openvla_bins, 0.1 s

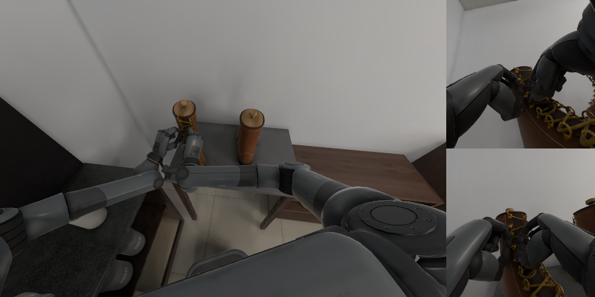R -161 -63 659, -40 -49 78, 51 -82 -25, 0, tips 17 38 108, 24 52 109, 6 45 65, -13 42 58. L -189 -69 664, 56 -46 69, -1 83 56, 0, tips 17 -39 108, 24 -50 109, 6 -44 66, -13 -42 58. Base. Camera 629, 0 -65 -76

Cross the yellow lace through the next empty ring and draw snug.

128 128 128 128 128 128 0 128 128 128 128 128 128 128 128 128 128 128 128 127 128 128 128 128 128 0 128 128 128 128 128 128 128 128 128 128 128 128 128 128 128
